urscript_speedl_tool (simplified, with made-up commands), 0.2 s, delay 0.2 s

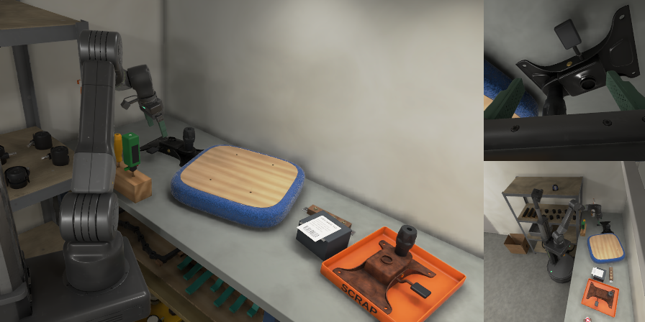R -274 640 1406, 22 96 17, -61 0 79, 105. Base. Camera 1711, 4 47 88, 100 -9 0

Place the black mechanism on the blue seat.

speedl(in_tool([-0.040, 0.037, 0.044, 0.22, -0.03, 0.70]), a=5)
rq_move(12)
set_base([0.000, 0.000, 0.00])
